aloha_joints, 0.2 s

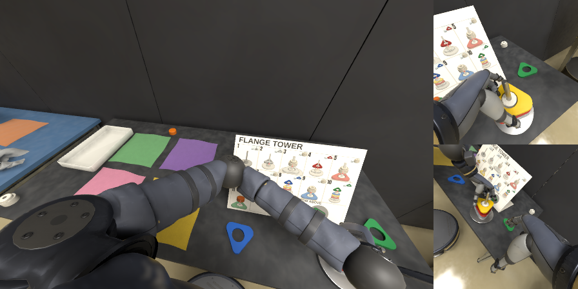R joints 50 110 -55 102 137 -68 -54, 350 -475 223, -12 12 -99, 71 70 -1, 96, tips 16 -12 123, 24 106 124, 7 106 125, -10 41 66, -22 39 59. L joints 68 -12 -92 98 24 -90 123, 399 -248 105, 6 -45 -89, -99 -11 -1, 72, tips 15 12 123, 15 -106 124, 6 -44 74, -10 -40 66, -21 -39 59. Torso joints 689. Base. Head 30 42. Camera 123 41 588, 64 37 -67, 50 -87 0
[1.190, -0.202, -1.608, 1.712, 0.424, -1.574, 2.139, 0.75, 0.015, 0.012, 0.123, 0.015, -0.106, 0.124, 0.006, -0.044, 0.074, -0.010, -0.040, 0.066, -0.021, -0.039, 0.059, 0.869, 1.919, -0.958, 1.789, 2.395, -1.187, -0.942, 1.00, 0.016, -0.012, 0.123, 0.024, 0.106, 0.124, 0.007, 0.106, 0.125, -0.010, 0.041, 0.066, -0.022, 0.039, 0.059, 0.689, 0.000, 0.000, 0.000, 0.524, 0.732]

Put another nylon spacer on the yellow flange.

[1.200, -0.185, -1.591, 1.746, 0.435, -1.594, 2.134, 0.75, 0.015, 0.012, 0.123, 0.015, -0.107, 0.123, 0.006, -0.044, 0.074, -0.010, -0.041, 0.066, -0.021, -0.039, 0.059, 0.869, 1.920, -0.958, 1.790, 2.394, -1.186, -0.941, 1.00, 0.016, -0.013, 0.123, 0.023, 0.106, 0.124, 0.007, 0.107, 0.125, -0.010, 0.040, 0.066, -0.022, 0.039, 0.059, 0.689, 0.000, 0.000, 0.000, 0.524, 0.732]
